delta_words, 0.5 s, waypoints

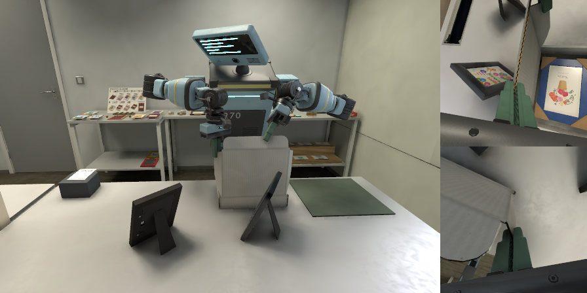R -17 310 826, 0 100 1, -75 0 -66, 2. L 169 250 828, -48 77 -41, -4 45 89, 3. Base. Camera 536, 0 32 95, 100 0 0

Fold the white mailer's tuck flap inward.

R near 1 tipaway 0 open 1 L left 2 down 18 away 20 tipnear 36 cw 2 tipright 1 open 1 B500500500
